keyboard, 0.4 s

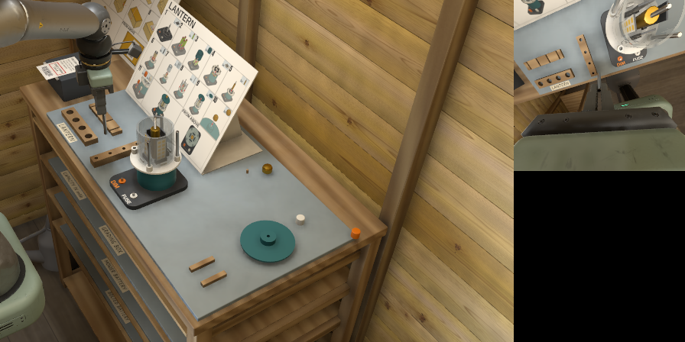R -289 898 1207, 0 100 0, 38 0 -93, 6. Camera 1100, 5 66 75, 100 -8 0

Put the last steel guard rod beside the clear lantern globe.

> d59 r13 s24 e25 x6
